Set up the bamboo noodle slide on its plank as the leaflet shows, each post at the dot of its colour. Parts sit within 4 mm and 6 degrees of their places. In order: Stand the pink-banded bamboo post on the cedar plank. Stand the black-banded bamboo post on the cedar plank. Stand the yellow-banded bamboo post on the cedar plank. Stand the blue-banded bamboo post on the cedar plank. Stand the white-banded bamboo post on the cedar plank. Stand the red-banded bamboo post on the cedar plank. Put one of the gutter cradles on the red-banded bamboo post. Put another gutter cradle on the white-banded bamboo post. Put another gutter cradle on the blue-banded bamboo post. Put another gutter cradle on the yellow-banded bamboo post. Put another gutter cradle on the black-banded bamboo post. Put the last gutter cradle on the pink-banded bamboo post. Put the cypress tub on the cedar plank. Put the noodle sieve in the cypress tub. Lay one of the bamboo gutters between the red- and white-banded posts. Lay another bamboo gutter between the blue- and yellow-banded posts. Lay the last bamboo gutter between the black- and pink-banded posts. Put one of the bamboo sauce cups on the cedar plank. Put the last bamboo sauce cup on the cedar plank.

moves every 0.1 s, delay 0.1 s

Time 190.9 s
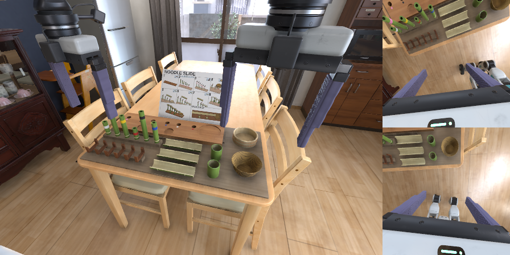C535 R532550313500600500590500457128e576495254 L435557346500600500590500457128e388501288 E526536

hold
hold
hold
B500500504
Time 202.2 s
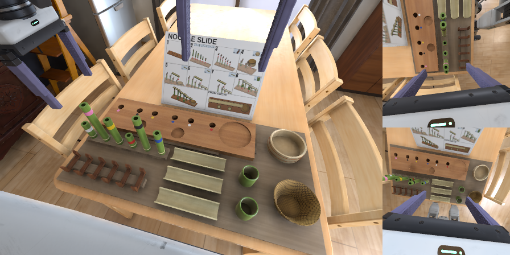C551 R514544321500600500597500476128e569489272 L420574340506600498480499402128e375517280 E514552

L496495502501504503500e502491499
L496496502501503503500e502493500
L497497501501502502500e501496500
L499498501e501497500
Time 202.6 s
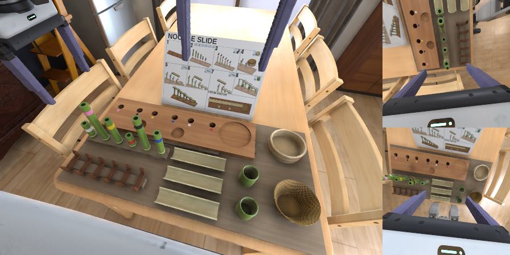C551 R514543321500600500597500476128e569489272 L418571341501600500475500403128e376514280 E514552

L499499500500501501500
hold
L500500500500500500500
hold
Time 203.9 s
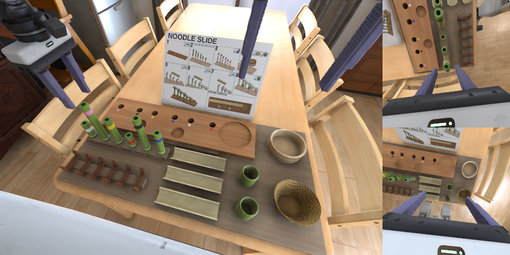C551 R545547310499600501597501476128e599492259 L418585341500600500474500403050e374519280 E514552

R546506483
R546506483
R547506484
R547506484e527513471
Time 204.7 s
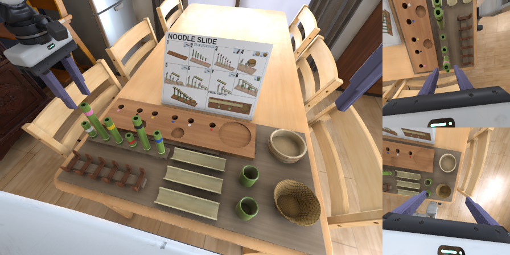C551 R584553296499600500597501476128e624504234 L418585341500600500474500403050e374519280 E514552

R516502494
R505501498
hold
hold
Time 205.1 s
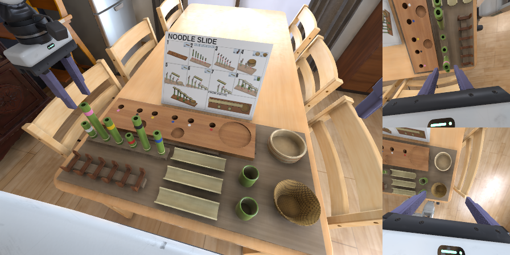C551 R589554294500600500597500476128e625506231 L418586341500600500474500403050e374519280 E514552

L501506499
L502512498
L502520499e498510500
L501525500
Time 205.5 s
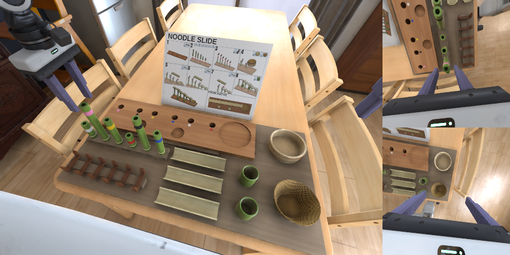C551 R589554294500600500597500476128e625505232 L418591341500600500474500403050e374521280 E514552

L500524500
L500519500501500500500
L500514500
L500510500
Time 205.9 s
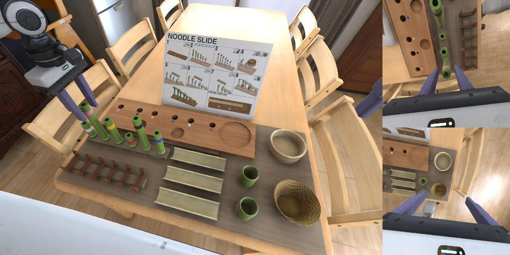C551 R589554294500600500597500475128e625505232 L418599341500600500474500403050e374524281 E514552

L500505500
hold
L500500500
hold
L500500500500500500460
L500500500500500500460
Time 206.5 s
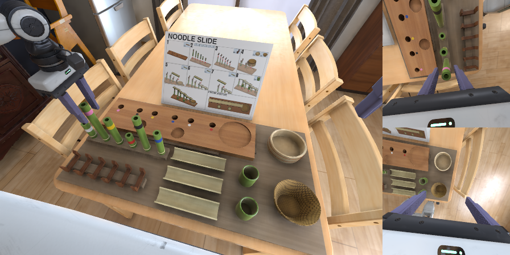C551 R589554294500600500597500476128e625505232 L418601341500600500474500403050e374524281 E514552

L500500500500500500460
L500500500500500500463
hold
hold
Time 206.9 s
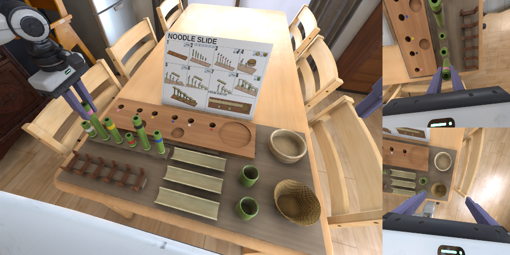C551 R589554294500600500597500476128e625505232 L418601341500600500474500403024e374524281 E514552

L500498500
L500487500
L500476502
L501474512
L502480523
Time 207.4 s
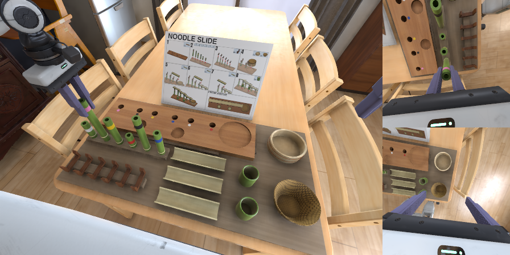C551 R589554294500600500597500475128e625505232 L418594342500600501474501403024e375522282 E514552

L503486535e520485523
L503490542e526485528
L503492546e529490529
L503495546e532495530
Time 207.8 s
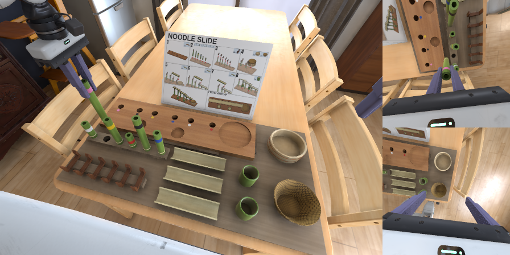C551 R589554294500600500597500476128e625505231 L420588358500600499474499403024e386517294 E514552

L503498547e536498530
L503501546e540503530
L503505539e537508525
L502510529e530510518
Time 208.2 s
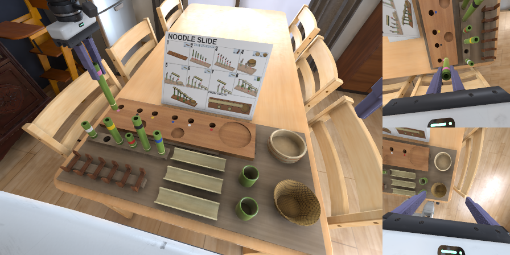C551 R589554294500600500597500475128e625505231 L421587378500600499474499403024e403518307 E514552

L500514516
L499514505
L499508501
hold
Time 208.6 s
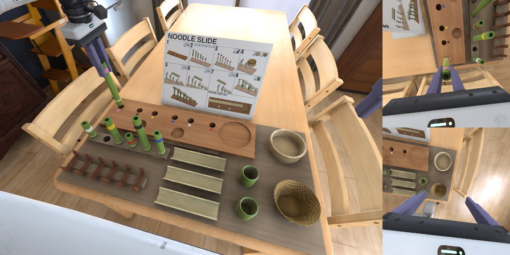C551 R589554294500600500597500475128e625505231 L422593383500600500474500403024e408521309 E514552

hold
L500504500
L500508501
L500511501
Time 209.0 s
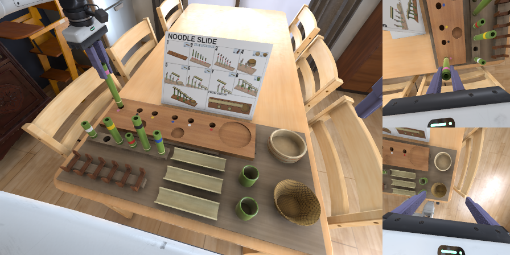C551 R589554294500600500597500475128e625505232 L422595384500600500474500403024e408522310 E514552

L501513500
L500512500
L500509500500500500526
L500505500
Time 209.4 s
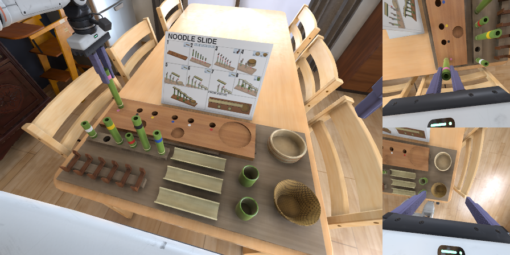C551 R589554294500600500597500476128e625505231 L422600384500600500474500403024e408524310 E514552

hold
hold
hold
hold
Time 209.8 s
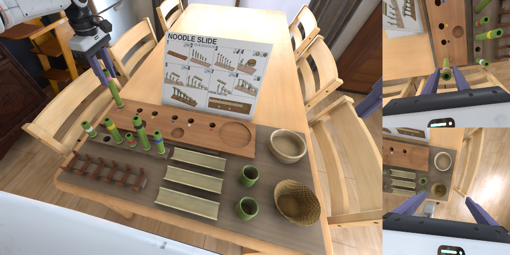C551 R589554294500600500597500476128e625505231 L422600384500600500474500403050e408525310 E514552

hold
hold
L500490500
L500479500
L501468497
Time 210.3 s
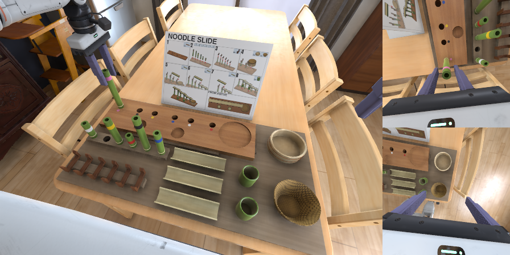C551 R589554294500600500597500475128e625505231 L422596384500600500474500403050e407523310 E514552

L503462492e494480493
L508461481e485476487
L512465471e478478482
L517475463e474484479
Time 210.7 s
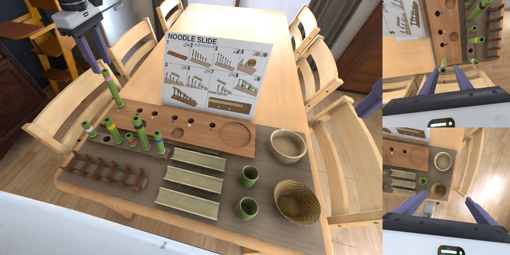C551 R589554294500600500597500475128e625505232 L425579376500600501474501403050e401513304 E514552

L521486458e474491479
L524495456e478495482
L526502456e483497485
L527508457e487500489
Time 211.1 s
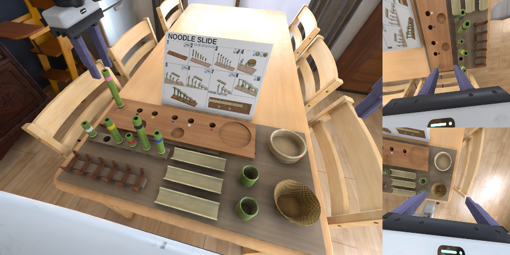C551 R589554294500600500597500476128e625505232 L435576357499600501474501403050e391510296 E514552

L528512459e490502492
L530516461e495502496
L531520463e499502500
L531525467e503503504
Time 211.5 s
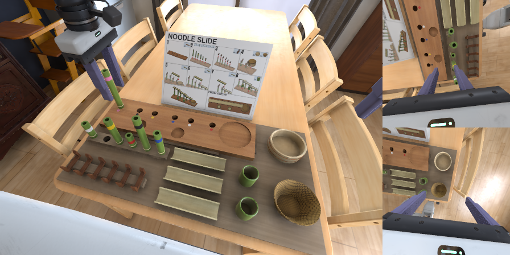C551 R589554294500600500597500475128e625505232 L448582340499600501474501403050e388511294 E514552

L530529471e507503508
L524532479499501499500e509505510
L518533486
L509529493
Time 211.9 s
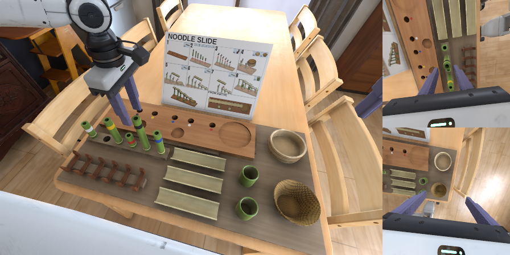C551 R589554294500600500597500476128e625505232 L458596331500600500474500404050e392513298 E514552

L503522498
L500515500
L500511500
hold
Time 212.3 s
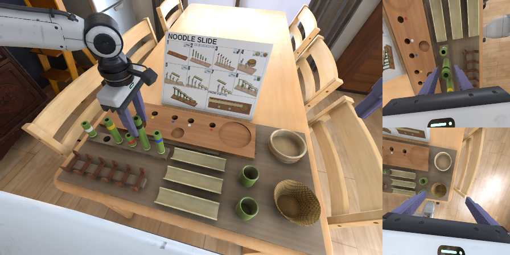C551 R589554294500600500597500476128e625505232 L459604330500600500474500404050e393516300 E514552

L500502500
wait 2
L500499500500500500460
L500499500500500500460
L500500500500500500460
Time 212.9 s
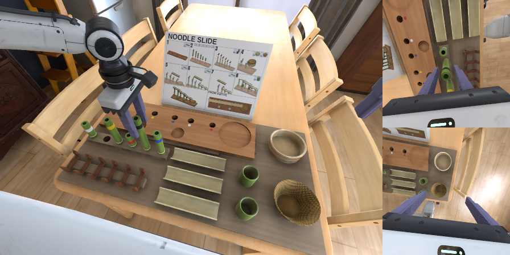C551 R589554294500600500597500475128e625505231 L459604330500600500474500404050e393516300 E514552

hold
hold
L500500500500500500469
hold
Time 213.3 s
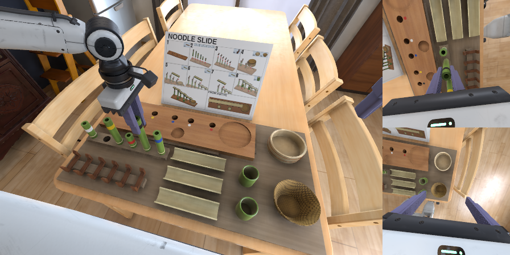C551 R589554294500600500597500475128e625505231 L459604330500600500474500404024e393516300 E514552

hold
L500498500
L500487500
L499475503
L495475514e500490497
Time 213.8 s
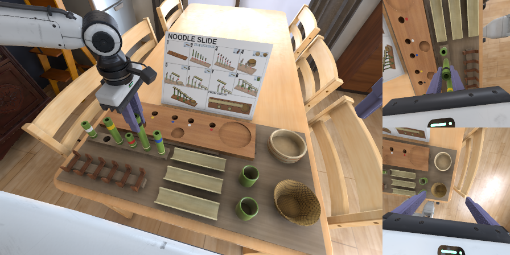C551 R589554294500600500597500475128e625505231 L459599330500600500474500404024e392515299 E514552

L491480528e504492500
L488486539e507497504
L485490546e510501508
L484493549e513501510
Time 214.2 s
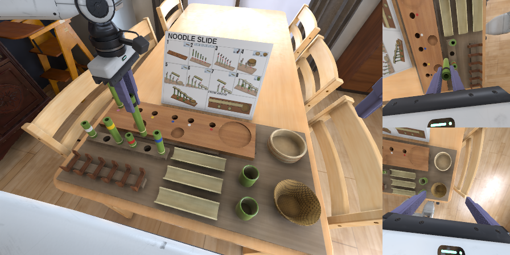C551 R589554294500600500597500476128e625505231 L454591346500600499474499404024e395513300 E514552

L483495551e517502512
L484498551e521504514
L484500549e524506516
L486505543
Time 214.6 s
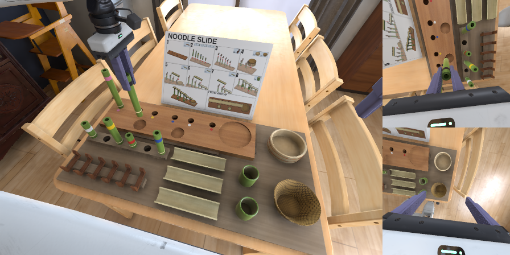C551 R589554294500600500597500475128e625505231 L447590368501600499474499404024e405515307 E514552

L489511534
L493514519
L498514507
L500508501
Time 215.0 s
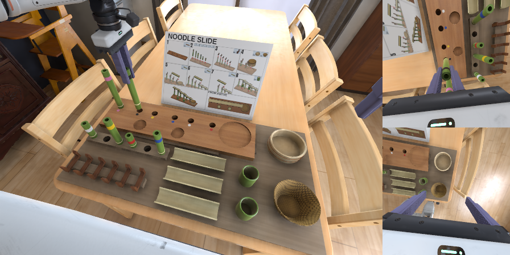C551 R589554294500600500597500476128e625505231 L443596377500600500474500404024e410520310 E514552

hold
hold
L500505501
L500509501
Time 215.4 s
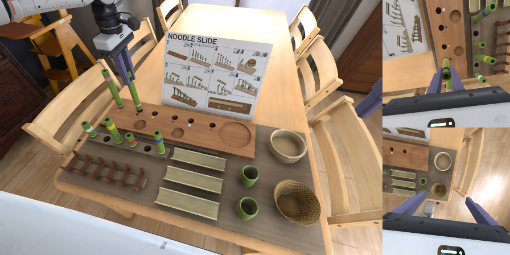C551 R589554294500600500597500475128e625505232 L443597378500600500474500404024e410520311 E514552

L500512501
L501512500
L501512500
L500510501500500500526
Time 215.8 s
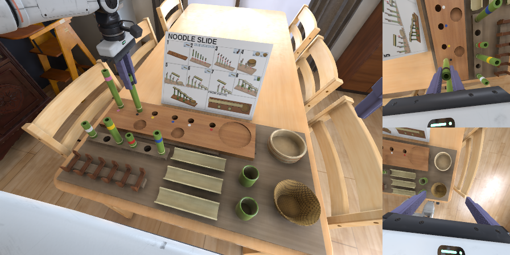C551 R589554294500600500597500475128e625505231 L444602378500600500474500404024e411523311 E514552

L500505501
hold
hold
hold
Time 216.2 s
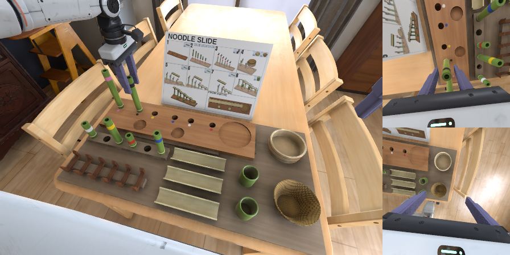C551 R589554294500600500597500476128e625505231 L444604378500600500474500404050e411523311 E514552

hold
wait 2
L500490500
L500479499e500487498
L499469498
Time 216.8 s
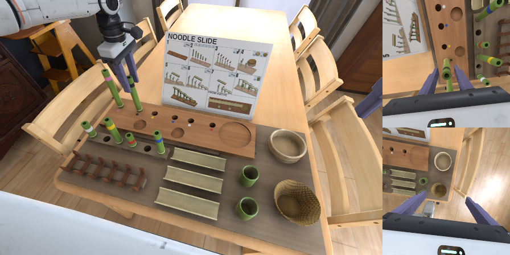C551 R589554294500600500597500475128e625505231 L444599378500600500474500404050e411521311 E514552

L499462495
L496459488
L494461480
L491473468e472484480
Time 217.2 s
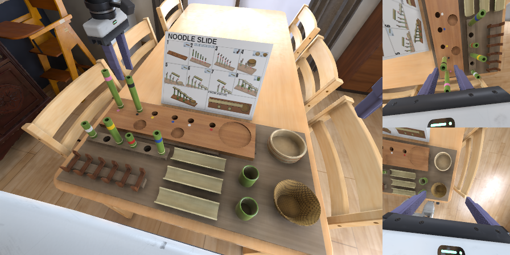C551 R589554294500600500597500476128e625505231 L442582373500600500474500404050e405513307 E514552

L488488459499499500500e465489475
L487504456
L487516456
L488525459
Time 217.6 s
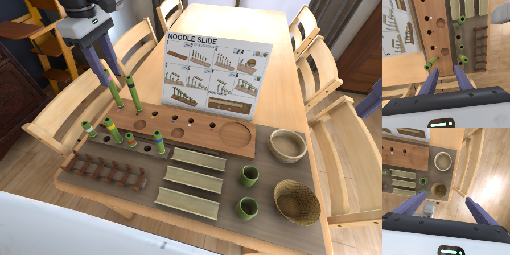C551 R589554294500600500597500476128e625505232 L437582354500600501474501403050e389513295 E514552

L490531463
L492537468
L493540473e485514487
L495540482e491510492
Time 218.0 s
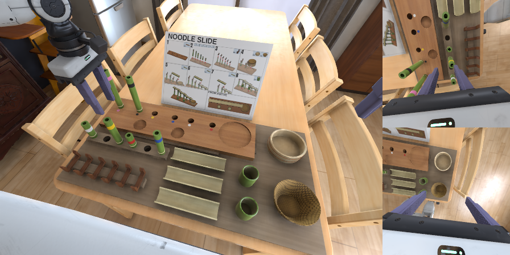C551 R589554294500600500597500476128e625505231 L433597340500600500474500403050e380520288 E514552

L497538490e496512498
L499531496e498515501
L499522499
L499515500
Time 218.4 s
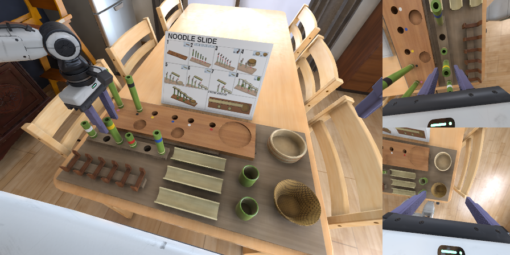C551 R589553294500600500597500475128e625505231 L432611337500600499474499403050e379525288 E514552

L500510500
L500506500
hold
hold
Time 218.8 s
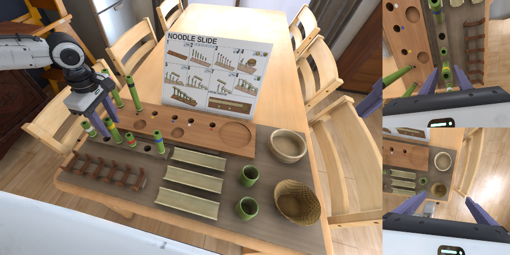C551 R589553294500600500597500476128e625505232 L432614337500600499474500403050e379525288 E514552

hold
L501500500500500500460
L500500500500500500460
L500500500500500500460
hold
L500500500500500500460
L500500500500500500475
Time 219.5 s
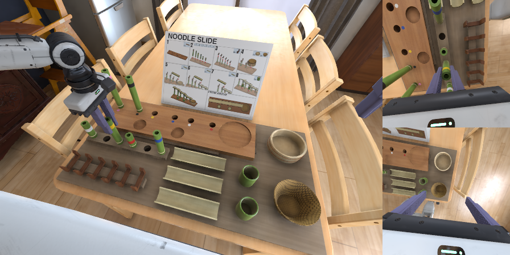C551 R589553294500600500597500476128e625505232 L432614337500600499474500403024e379525288 E514552

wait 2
L500493500
L500480500
L505474505
L512477515
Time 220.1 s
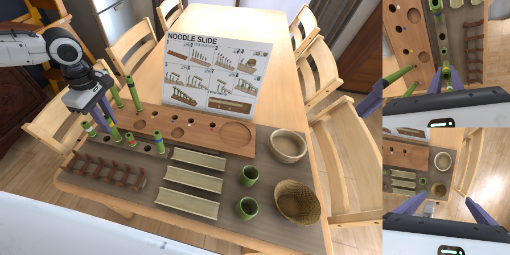C551 R589553294500600500597500476128e625505232 L432608338500600500475500403024e379524288 E514552

L520483526
L526488533
L530492537e535491530
L531494538e539492529
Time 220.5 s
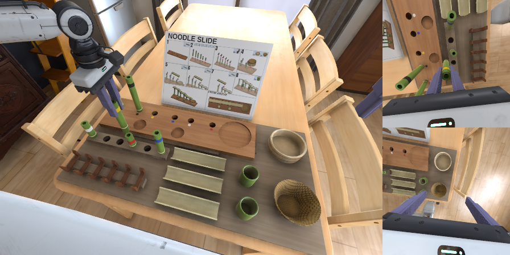C551 R589553294500600500597500476128e625505232 L442601349500600499474499403024e392520300 E514552

L531496539e540496526
L530499539e542501524
L527502536
L522508529
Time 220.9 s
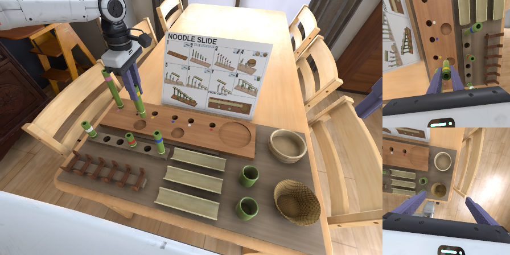C551 R589554294500600500597500475128e625505231 L455600366500600498474498403024e411520311 E514552

L515512519
L506514509
L500511503
L499505500501500500500
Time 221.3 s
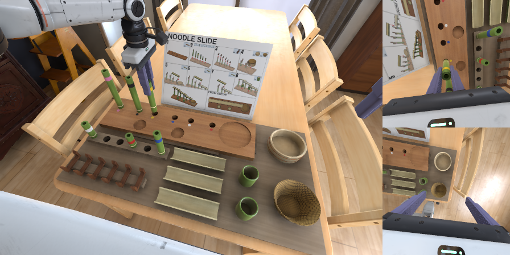C551 R589554294500600500597500476128e625505231 L461605373500600499474499403024e417524314 E514552

L499501499
L499500500
hold
hold
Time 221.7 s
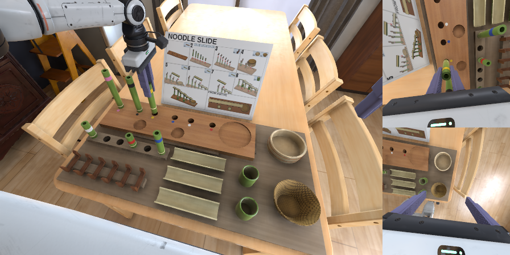C551 R589554294500600500597500476128e625505231 L460606373500600500474500403024e417524313 E514552

hold
L500504500
L500508500
L500512500
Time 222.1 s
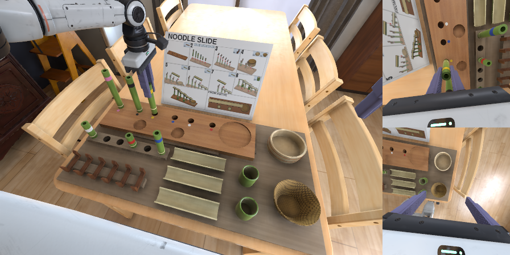C551 R589554294500600500597500475128e625505231 L460608373500600500474500403024e417525314 E514552

L500513500
L500511500
L500509500500500500526
L500505500
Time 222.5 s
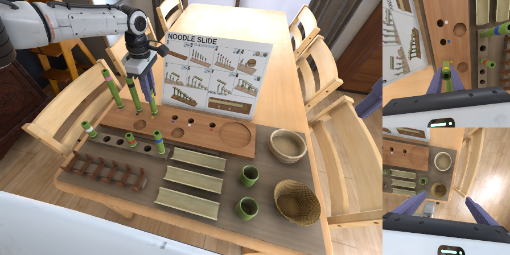C551 R589554294500600500597500475128e625505231 L460613373500600500474500403024e418528314 E514552

L500502500
hold
hold
hold
L500490500
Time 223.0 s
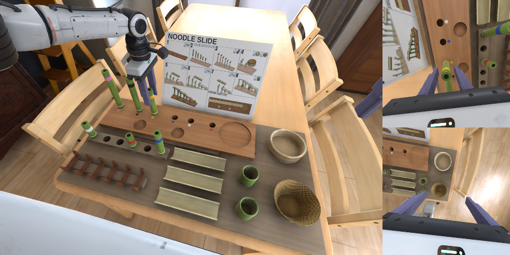C551 R589554294500600500597500475128e625505231 L460613373500600500474500403050e418528314 E514552

L500478500e499488499
L500467497e497480497
L500461492
L502457484
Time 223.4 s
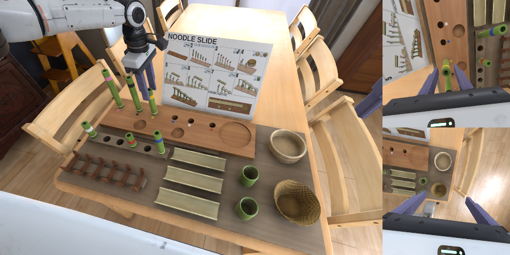C551 R589554294500600500597500475128e625505231 L460603372500600500474500403050e415521312 E514552

L503459474
L505468464
L507479456e479484486
L509493452e481488487
